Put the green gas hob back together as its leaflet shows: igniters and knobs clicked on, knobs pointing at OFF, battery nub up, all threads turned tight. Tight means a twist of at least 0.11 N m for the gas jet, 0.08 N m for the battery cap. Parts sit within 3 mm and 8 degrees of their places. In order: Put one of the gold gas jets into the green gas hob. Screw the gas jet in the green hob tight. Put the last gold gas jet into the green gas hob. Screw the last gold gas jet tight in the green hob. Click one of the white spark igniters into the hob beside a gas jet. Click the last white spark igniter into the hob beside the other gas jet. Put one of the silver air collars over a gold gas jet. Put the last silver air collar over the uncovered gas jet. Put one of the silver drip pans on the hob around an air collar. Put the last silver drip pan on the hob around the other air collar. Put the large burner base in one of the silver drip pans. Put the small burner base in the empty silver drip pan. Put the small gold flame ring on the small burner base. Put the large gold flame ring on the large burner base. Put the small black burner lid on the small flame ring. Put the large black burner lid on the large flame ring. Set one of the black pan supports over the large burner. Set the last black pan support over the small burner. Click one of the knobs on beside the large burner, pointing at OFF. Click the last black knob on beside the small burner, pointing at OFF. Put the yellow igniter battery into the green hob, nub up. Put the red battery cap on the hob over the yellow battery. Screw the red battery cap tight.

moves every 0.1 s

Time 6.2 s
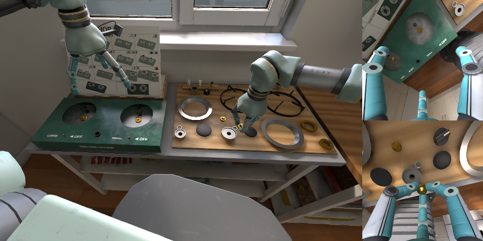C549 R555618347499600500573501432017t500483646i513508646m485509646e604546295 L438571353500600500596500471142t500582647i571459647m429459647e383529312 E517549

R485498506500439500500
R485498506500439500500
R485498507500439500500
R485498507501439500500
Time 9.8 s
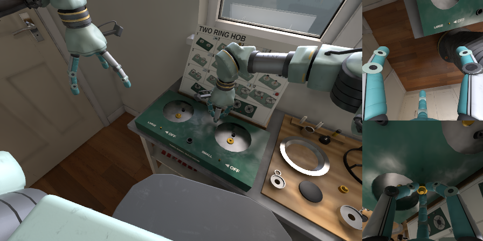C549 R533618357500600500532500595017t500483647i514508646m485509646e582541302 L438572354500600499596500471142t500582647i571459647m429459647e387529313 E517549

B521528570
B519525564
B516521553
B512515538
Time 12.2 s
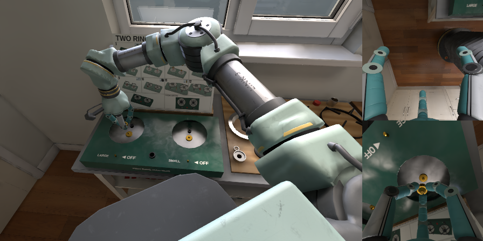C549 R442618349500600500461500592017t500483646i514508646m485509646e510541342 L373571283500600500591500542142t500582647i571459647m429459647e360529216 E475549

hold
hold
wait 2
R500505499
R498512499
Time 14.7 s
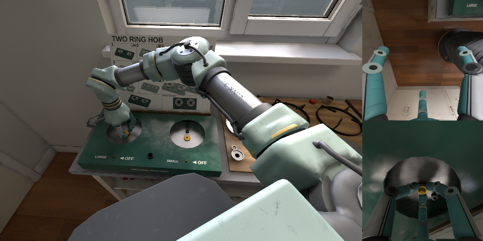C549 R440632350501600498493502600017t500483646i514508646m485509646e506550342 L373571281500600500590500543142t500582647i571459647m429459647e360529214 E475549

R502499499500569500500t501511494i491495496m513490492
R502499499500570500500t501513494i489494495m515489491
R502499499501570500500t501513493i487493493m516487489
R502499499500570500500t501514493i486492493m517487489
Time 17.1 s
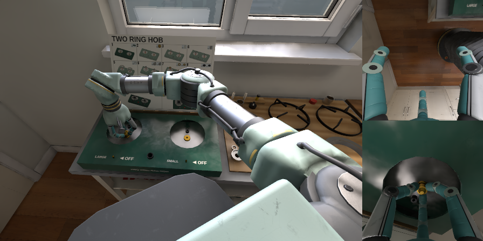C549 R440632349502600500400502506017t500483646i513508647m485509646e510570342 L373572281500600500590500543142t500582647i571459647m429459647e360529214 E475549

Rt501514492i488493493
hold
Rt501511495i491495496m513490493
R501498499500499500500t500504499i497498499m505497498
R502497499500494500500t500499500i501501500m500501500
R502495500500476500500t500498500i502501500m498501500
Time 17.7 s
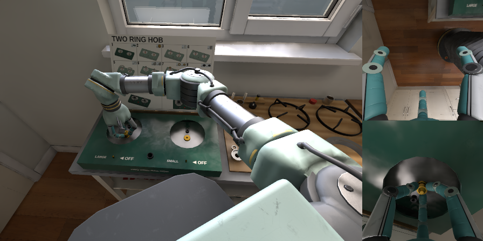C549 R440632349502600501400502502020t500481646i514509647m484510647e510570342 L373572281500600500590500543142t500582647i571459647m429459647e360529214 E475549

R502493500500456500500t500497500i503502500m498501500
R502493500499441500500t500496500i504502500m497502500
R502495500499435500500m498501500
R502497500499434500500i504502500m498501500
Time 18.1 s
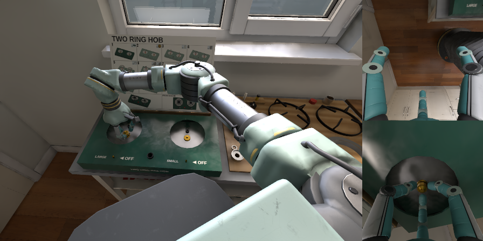C549 R440630350501600501423502436028t500477646i518511647m481512647e510565343 L373571281500600500590500543142t500582647i571459647m429459647e360529214 E475549

R501498500499434500500
R501499500499433500500m499500500
R501499500499433500500i501500500
R501498499499433500500
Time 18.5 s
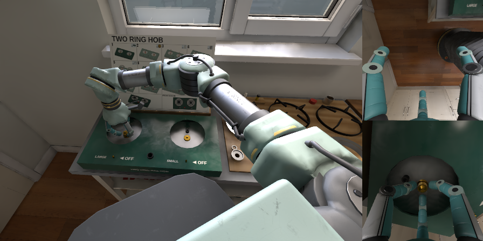C549 R440630350501600500495500400030t500477646i520512647m480512647e510561343 L373572281500600500590500543142t500582647i571459647m429459647e360529214 E475549

R501498499499433500500
R502498499499433500500
R502498500499433500500
R502499499499433500500
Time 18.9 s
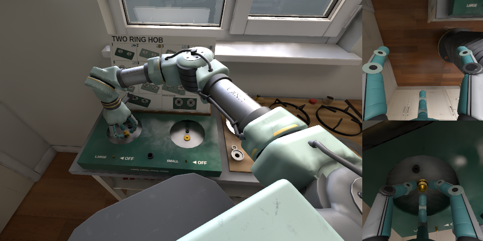C549 R440630350501600500570499429030t500477646i520512647m480512647e509556343 L373572281500600500590500543142t500582647i571459647m429459647e360529214 E475549

R501499499499433501500
R502499499499433500500
R501498500499433500500e497496499
R501498500500433500500
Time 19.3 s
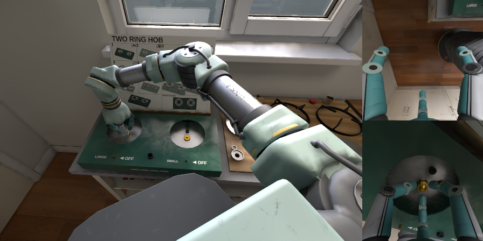C549 R440630350501600500600499504030t500477646i520512647m480512647e508553343 L373571281500600500590500543142t500582647i571459647m429459647e360529214 E475549

R501499500500434501500
R502499499499433501500
R502499499499433500500
R502498499499433500500
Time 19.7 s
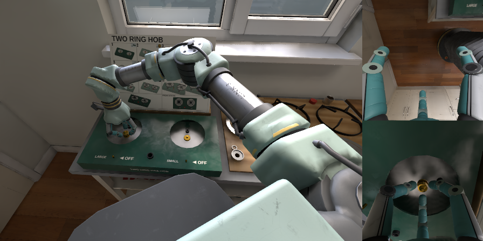C549 R441630350501600500564499576030t500477646i520512647m480512647e508551343 L373571281500600500590500543142t500582647i571459647m429459647e360529214 E475549

R501498499500433500500
R501499499500433501500
R501501499500433501500
R501503500500434500500
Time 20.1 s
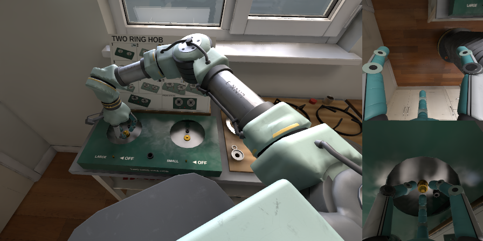C549 R440630350500600500487500599030t500477646i520512647m480512647e507549342 L373571281500600500590500543142t500582647i571459647m429459647e360529214 E475549

R502504500500437500500
R501503499500456500500
hold
hold
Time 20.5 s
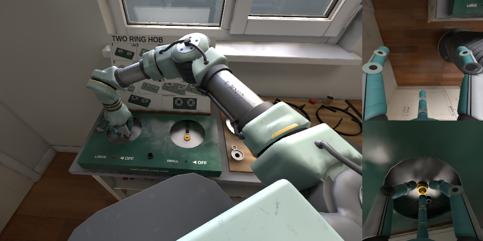C549 R440632350500600501442500581030t500477646i520512647m480512647e507549342 L373571281500600500590500543142t500582647i571459647m429459647e360529214 E475549

hold
R502498500500500500500
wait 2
R501499499500501500500t500504500i496498500m504498500
R501499499500503500500i495497500m505497500
R501499499500504500500t500504500i495497500
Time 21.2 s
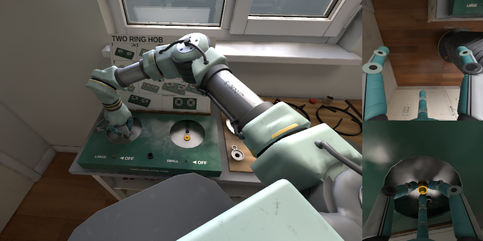C549 R440632350500600500443500582024t500480646i518510647m483510647e507549342 L373571281500600500590500543142t500582647i571459647m429459647e360529214 E475549

R502498499500507500500t500504501i495497500m505497500
R502498499500523501500t500504500i495497499m501499499
R502499499500543501500t500502499i495497498m505497498
R501499500500559500500t500507496i489494494m511493494
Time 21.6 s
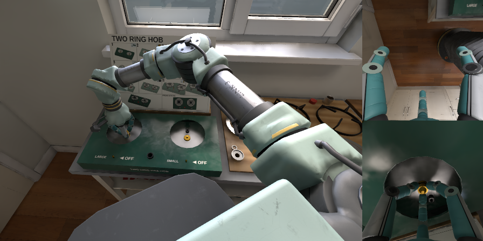C549 R440632350500600500465500594020t500482647i516508648m484510647e507549342 L373571281500600500590500543142t500582647i571459647m429459647e360529214 E475549

R501499500500566500500t500508495i487494493m513491493
R501499499500569500500t500510495i485495492m513490492e500511500 Le500500504
R502498499500570501500t500511495i484495492m514489492
R502498499500570500500t500512494i483494491m515488490
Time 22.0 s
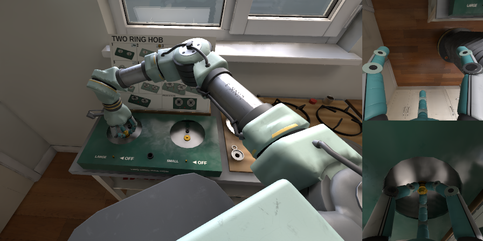C549 R440632350500600500546500589017t500483646i515507646m486509647e508552343 L373571281500600500590500543142t500582647i571459647m429459647e360529214 E475549

R502498499500569500500
R501498499500569500500
R501498498500569500500
R501498499500570500500
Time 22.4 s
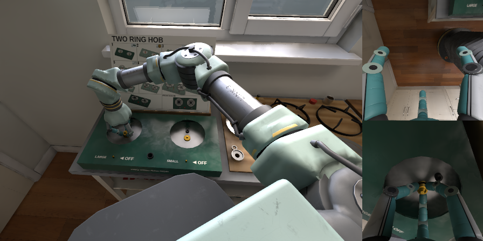C549 R440632350500600500597500523017t500483646i515507646m486509646e508554343 L373572281500600500590500543142t500582647i571459647m429459647e360529214 E475549

R501498499500570500500
R501498499501570500500
R501498498501569500500
R501498499501569500500e500514499
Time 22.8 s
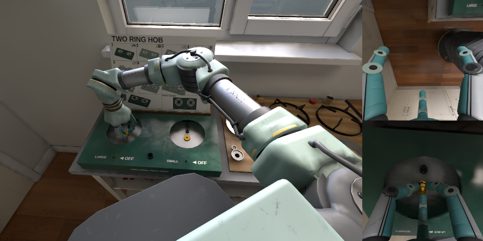C549 R440632350500600500581500441017t500483646i515507646m486509646e509557343 L373571281500600500590500543142t500582647i571459647m429459647e360529214 E475549

R501498499500569500500i483495491m514487491
R501498499500570500500
R501498499500570500500
R501498499500570500500
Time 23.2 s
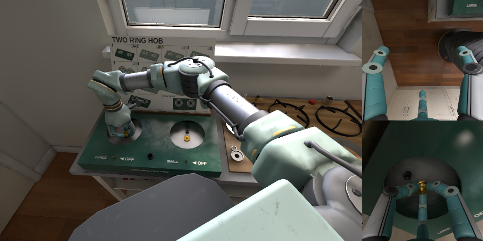C549 R440633350500600500508500400017t500483646i514507646m486509646e510562343 L373572281500600500590500543142t500582647i571459647m429459647e360529214 E475549

R501498499500569500500
R501498499501569500500
R501498499501569500500
R501498500501570500500
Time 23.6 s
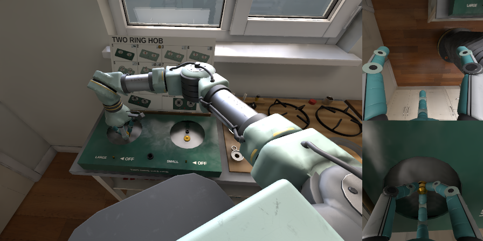C549 R440633349500600500430500429017t500483646i514507646m485509646e511567343 L373572281500600500590500543142t500582647i571459647m429459647e360529214 E475549

R501498500500570500500
R501498500500570500500
R501498500500565500500
R501498500500545500500
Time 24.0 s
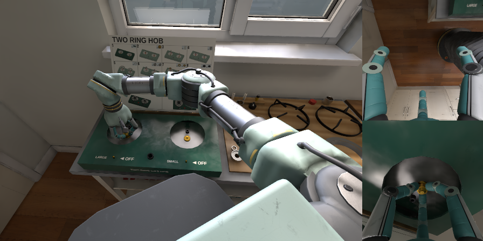C549 R440633350500600500400500507017t500483646i514508646m485509646e511571342 L373572281500600500590500543142t500582647i571459647m429459647e360529214 E475549

R501498500500523500500
Rt500510495i485497493m512488492
Rt500511495i484496492m513487491
Rt500512494m514487490
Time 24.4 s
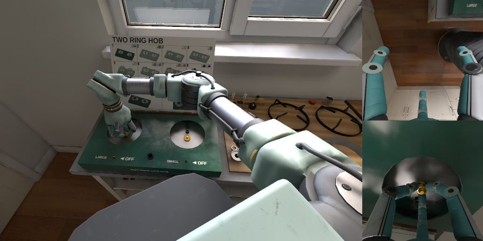C549 R440633350500600500404500527017t500482646i513508646m485508646e510573342 L373572281500600500590500543142t500582647i571459647m429459647e360529214 E475549

Rt500509496i488496494m511491493
R502497500500498500500t500503499i496498498m504497498
R502496500500493501500t500499500i501500500m500501500
R502494500500475501500t500498500i502500500m499502500
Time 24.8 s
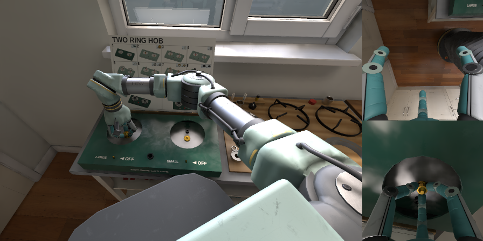C549 R440633350500600500403500524020t500481646i514509647m484508647e511572342 L373572281500600500590500543142t500582647i571459647m429459647e360529214 E475549

R502493499500454500500t500497500i503501500m498502500
R502493499500439500500t500497500i503501500m497502500
R501496499500433500500t500498500
R501498499500432500500i503501500m497502500
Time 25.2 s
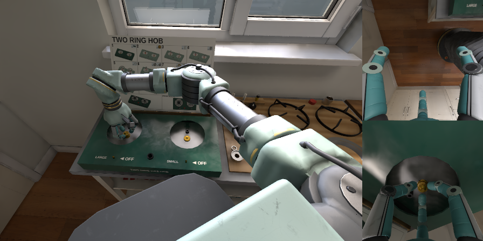C549 R440631350500600500408500460026t500478646i518511647m481510647e511567343 L373572281500600500590500543142t500582647i571459647m429459647e360529214 E475549

R501499499500431500500t500499500i502501500
R502499499500431500500i502501500e497492500
R502499499500431500500
R502499499500431500500
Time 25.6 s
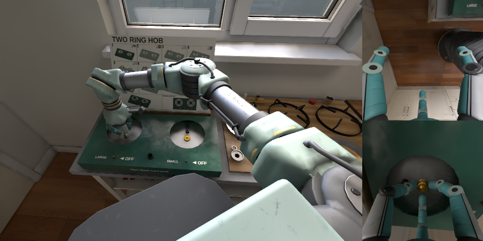C549 R440631350500600500470500405030t500477646i520512647m480511647e510563343 L373572281500600500590500543142t500582647i571459647m429459647e360529214 E475549

R501498499500431500500
R501498499500430500500
R501498499500430501500
R501498500500431501500
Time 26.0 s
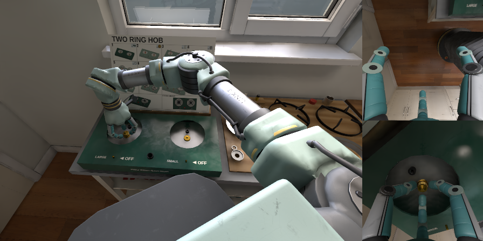C549 R440631350500600500553500415030t500477646i520512647m479511647e510558343 L373572281500600500590500543142t500582647i571459647m429459647e360529214 E475549

R502498500500431500500
R502499500500431500500
R501499499500431500500
R501499499500431500500
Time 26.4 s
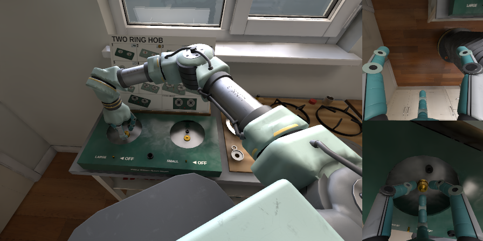C549 R440631350500600500599500484030t500477646i520512647m479511647e509554343 L373572281500600500590500543142t500582647i571459647m429459647e360529214 E475549

R501498499500431500500
R502498500500431500500
R502499499500431500500
R502499500500430500500
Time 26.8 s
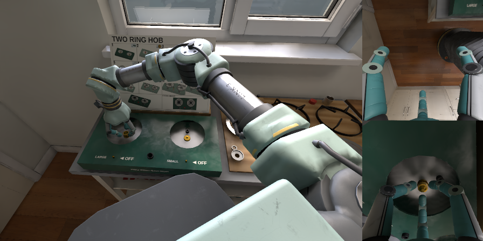C549 R440631350500600500577500564030t500477646i520512647m479511647e508551343 L373572281500600500590500543142t500582647i571459647m429459647e360529214 E475549

R501498499500430500500
R501499499500431500500
R501501499499431500500
R502503500500431500500
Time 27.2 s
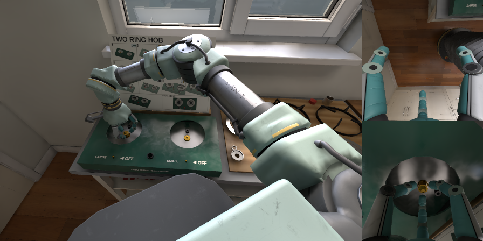C549 R440631350500600500501500600030t500477646i520512647m479511647e507549342 L373572281500600500590500543142t500582647i571459647m429459647e360529214 E475549

R501504500500434500500
R502502499500454500500
hold
hold
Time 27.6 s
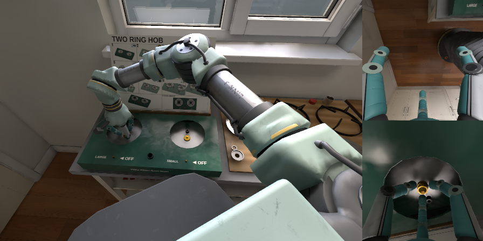C549 R440632350500600500443500582030t500477646i520512647m479511647e507549342 L373572281500600500590500543142t500582647i571459647m429459647e360529214 E475549

hold
R501499500
hold
hold
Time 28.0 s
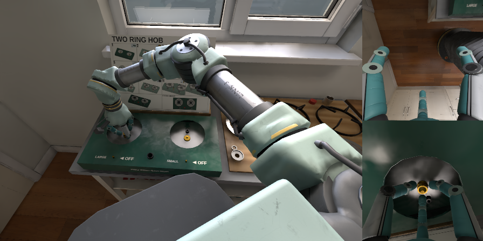C549 R440632350500600500443500582030t500477646i520512647m479511647e506549342 L373572281500600500590500543142t500582647i571459647m429459647e360529214 E475549

R502499499500501500500t500504500i496498500m504498500
R502499499500502500500t500505500i495497500m505498500
R502499499500503500500t500505500m505498500e501506500
R501499499500507501500t500505500i495497500m505497500
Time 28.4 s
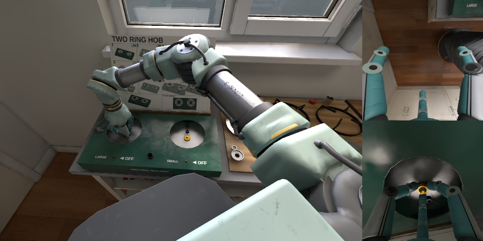C549 R440632350500600500445500583021t500482647i516509647m484510647e507549342 L373572281500600500590500543142t500582647i571459647m429459647e360529214 E475549

R501499499500524501500t500499500i495497500m505497500
R501498499500543500500t500502499i497498498m504498498
R501499499500559500500t500508496i491495494m509494494
R501499499500566500500t500513494i485493491m514490491
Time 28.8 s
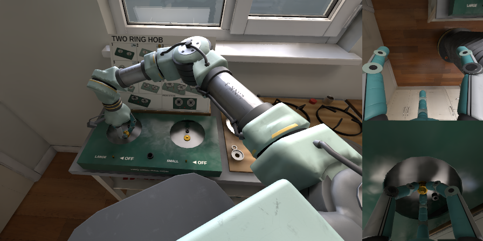C549 R440632350500600500495500600018t500483646i515507646m485510647e507550342 L373571281500600500590500543142t500582647i571459647m429459647e360529214 E475549

R501499499500569500500t500513494i483493491m516488490
R502498499500570500500
R502498499500570500500
R502498499501569500500m515487490
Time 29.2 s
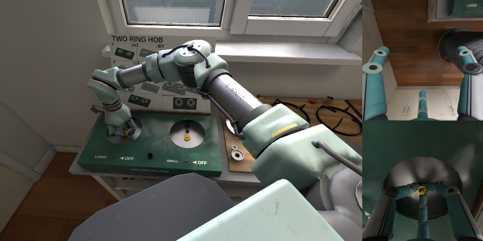C549 R440632350500600500573500569017t500484646i514507646m486510646e508552343 L373571281500600500590500543142t500582647i571459647m429459647e360529214 E475549

R502498498500569500500
R501498498500569500500
R501498498500570500500
R501498498500570500500e501514500
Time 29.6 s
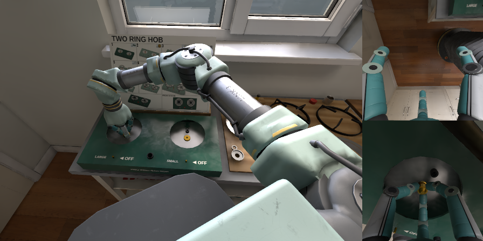C549 R440632350500600500599500490017t500484646i514507646m486510646e508554343 L373571281500600500590500543142t500582647i571459647m429459647e360529214 E475549

R501498498500570500500
R501498498500569500500
R501498499500569500500i484494492m514487491
R501498499500569500500
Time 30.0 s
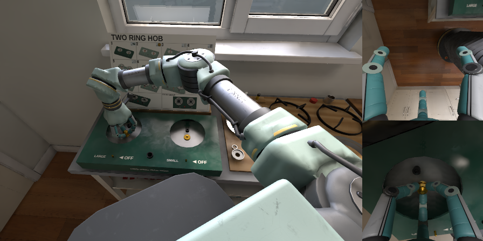C549 R440631350500600500557500418017t500483646i514508646m486510646e510558343 L373570281500600500590500543142t500582647i571459647m429459647e360528214 E475549

R501498499500570500500
R500498499500570500500
R500498499500570500500
R500498499500569500500
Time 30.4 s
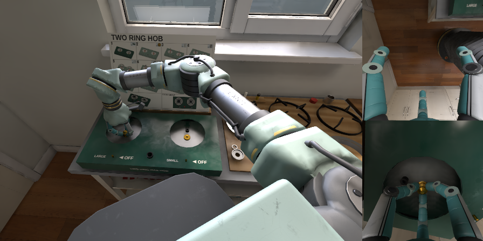C549 R440631350500600500474500403017t500483646i514508646m485509646e510561343 L372570281500600500590500543142t500582647i571459647m429459647e360528214 E475549

R500498499500569500500m514486490
R501498499500569500500
R501498499500570500500e498518496
R501498500500570500500
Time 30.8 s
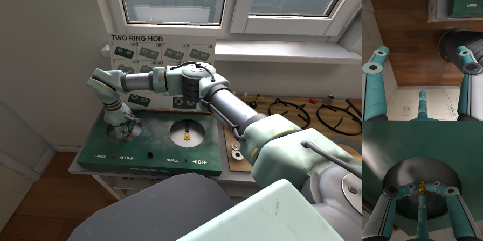C549 R440632349500600499410500456017t500483646i513508646m485508646e511567343 L372571281500600500590500543142t500582647i571459647m429459647e360529214 E475549

R501498500500570500500
R501498500501565500500
R501498500501545500500
R501498500500522500500
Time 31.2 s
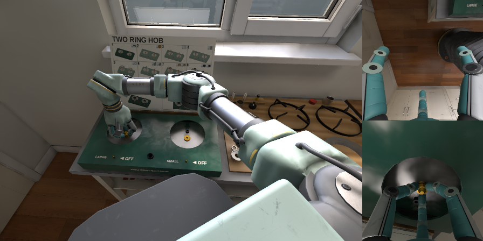C549 R440633350500600500403500525017t500483646i513508646m484508646e511573342 L373572281500600500590500543142t500582647i571459647m429459647e360529214 E475549

R502498500500506500500
hold
hold
R502497500500499500500t500510495i489495494m512491493
R502496500500494500500t500503498i496498498m504497498
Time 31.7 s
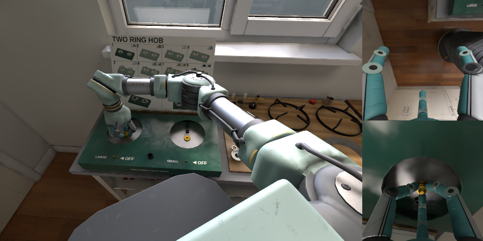C549 R440633350500600500404500527017t500483646i513508646m484508646e511573342 L373572281500600500590500543142t500582647i571459647m429459647e360529214 E475549

R502494500500475500500t500499500i501500500m499500500
R502492500500455501500t500498500i502501500m498501500
R501493500500440501500t500497500i502501500m497501500
R501496499500434500500t500496500i503501500m497502500
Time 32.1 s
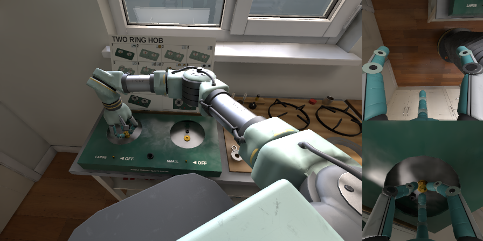C549 R440631350500600500402500482022t500480646i515510646m482509647e511569343 L373572281500600500590500543142t500582647i571459647m429459647e360529214 E475549

R501498499500432500500i504502500
R501498499500432500500i504502500m498502500
R501499499500432500500t500499500
R501499499500432500500
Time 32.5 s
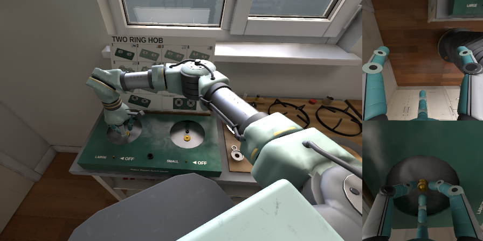C549 R440631350500600500448500415030t500477646i519512646m480511647e510564343 L373572281500600500590500543142t500582647i571459647m429459647e360529214 E475549

R501498499500432500500
R502498499500432500500
R502498499500432500500
R502499499500431500500
